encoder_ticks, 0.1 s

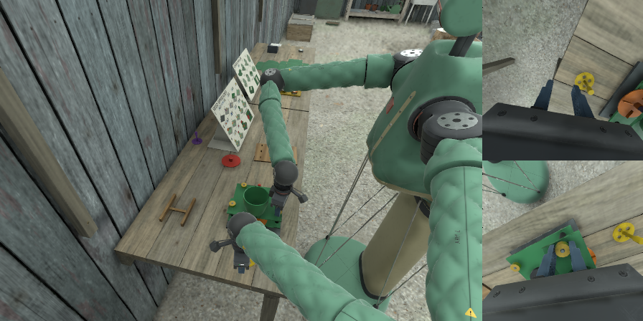R joints 79 4 -106 111 73 -78 -59, 481 227 121, 0 0 -100, 19 98 0, 25. L joints 70 80 -95 120 74 -70 54, 571 479 121, 0 -1 -100, 19 -98 1, 36. Torso joints 810. Base. Camera 484 890 944, 17 -73 -66, -97 -24 2
2949,2099,837,3307,2878,1159,1374,25,2849,2954,963,3410,2888,1250,2661,36,810,0,0,2048

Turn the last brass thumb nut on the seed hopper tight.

2914,2107,867,3306,2858,1123,1681,0,2849,2954,963,3410,2888,1251,2661,36,810,0,0,2048
